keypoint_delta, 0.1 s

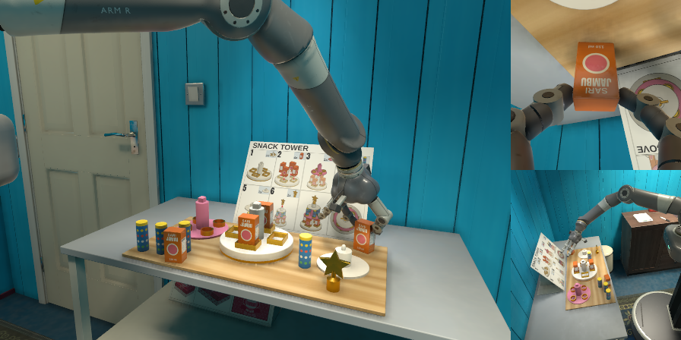R 292 305 828, 36 87 35, -65 -3 76, 43, tips 0 -35 176, 30 121 161, 0 32 178, -30 121 161. Camera 393, 0 19 98, 100 -1 0

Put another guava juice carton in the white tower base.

R499499500490500513511501489t500504499i500503497m500494498r500503497
